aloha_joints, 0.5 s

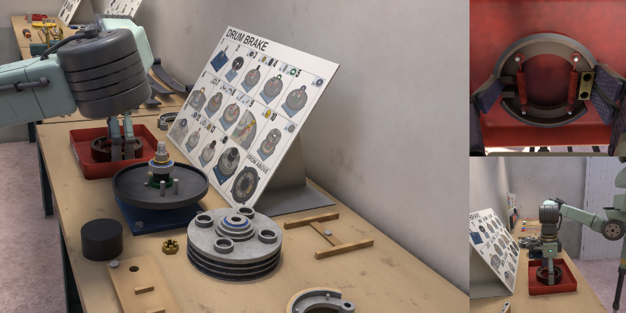R joints 20 106 -83 122 -72 88 83, 515 274 17, 0 -1 -100, 34 -94 0, 100. Torso joints 566. Base. Camera 672 -670 410, 9 92 -39, 100 -7 7
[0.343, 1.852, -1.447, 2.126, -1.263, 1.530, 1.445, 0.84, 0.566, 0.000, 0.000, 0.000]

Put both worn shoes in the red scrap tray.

[0.344, 1.848, -1.453, 2.130, -1.270, 1.524, 1.447, 0.93, 0.566, 0.000, 0.000, 0.000]
